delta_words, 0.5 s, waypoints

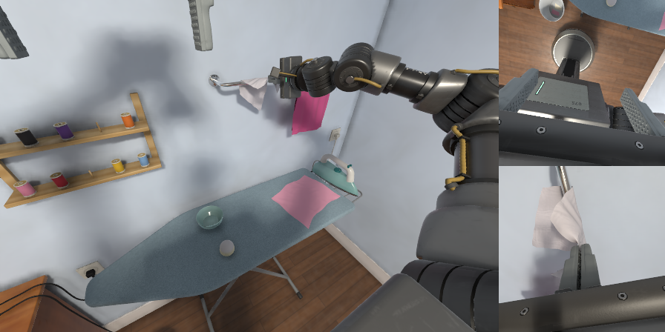R 78 129 693, -48 17 86, -8 -98 15, 2. L -93 1 163, 0 100 0, 88 0 48, 110. Camera 1571, 0 58 81, 100 0 0

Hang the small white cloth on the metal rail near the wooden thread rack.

R left 6 down 57 away 8 tipaway 0 close 2 L right 0 tipaway 0
